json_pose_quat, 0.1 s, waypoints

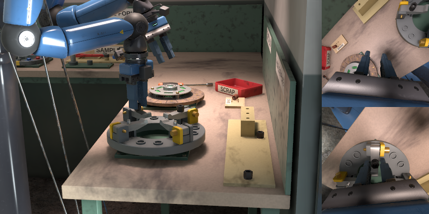R 297 -115 109, 0 0 -100, 73 68 0, 28. L 400 66 208, 38 -18 -91, -85 -45 -27, 30. Base. Camera 228 -1557 511, 9 96 -28, 99 -10 -2
{"right": {"position": [0.297, -0.115, 0.109], "rotation": [0.001, 0.400, 0.916, 0.000], "gripper": 0.028}, "left": {"position": [0.400, 0.066, 0.208], "rotation": [0.024, -0.824, 0.524, -0.215], "gripper": 0.030}, "base": [0.000, 0.000, 0.000]}

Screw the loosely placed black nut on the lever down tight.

{"right": {"rotation": [0.001, 0.268, 0.963, 0.000]}}
